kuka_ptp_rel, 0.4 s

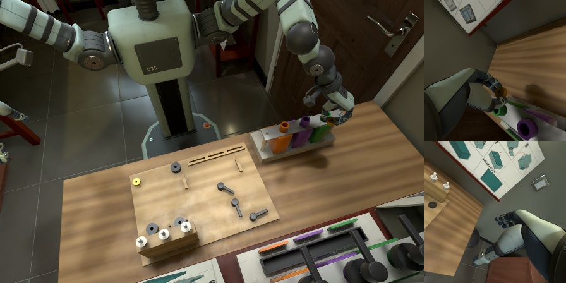R joints 170 36 40 89 77 -27 -37, 475 -330 1138, 1 1 -100, 96 -29 0, 81, tips 13 -10 103, 18 89 104, 3 90 105, -11 90 102. L joints 149 34 24 88 70 -9 1, 531 432 970, 0 0 -100, -55 -84 1, 18, tips 13 -24 104, 20 -56 105, 6 -54 105, -8 -36 47. Torso joints 597. Base. Camera 852 -3 1536, -52 12 -84, 28 96 -3

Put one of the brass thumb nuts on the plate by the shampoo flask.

R: PTP_REL {A1 -0.07, A2 0.05, A3 -0.01, A4 0.06, A5 -0.06, A6 0.07, A7 0.05}
L: PTP_REL {A1 2.86, A2 2.68, A3 -8.46, A4 -1.22, A5 -0.52, A6 -0.30, A7 1.68}
L: GRIP(3.3)
